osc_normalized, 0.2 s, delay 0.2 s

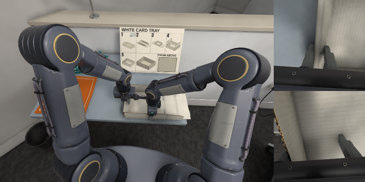R 393 -3 14, 1 0 -100, 99 13 1, 80. L 414 144 48, 0 -2 -100, 14 -99 2, 19. Base. Camera 44 13 694, 58 11 -81, 18 -98 0

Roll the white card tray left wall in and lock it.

[0.000, 0.000, 0.000, 0.000, 0.000, 0.000, -0.46, 0.000, 0.000, 0.000, 0.000, 0.000, 0.000, 0.82, 0.000, 0.000, 0.000]
